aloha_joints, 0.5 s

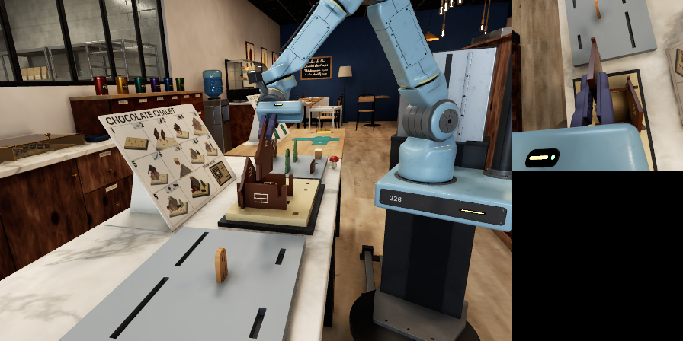R joints 33 26 -14 114 -80 -62 -112, 525 -257 1030, 75 29 -60, 36 -93 1, 6. Torso joints 505. Base. Camera 1069 142 1132, -76 -59 -27, -61 79 -5
[0.581, 0.452, -0.243, 1.996, -1.395, -1.087, -1.957, 0.08, 0.505, 0.000, 0.000, 0.000]

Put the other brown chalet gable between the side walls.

[0.592, 0.377, -0.298, 2.140, -1.469, -1.064, -2.013, 0.07, 0.505, 0.000, 0.000, 0.000]
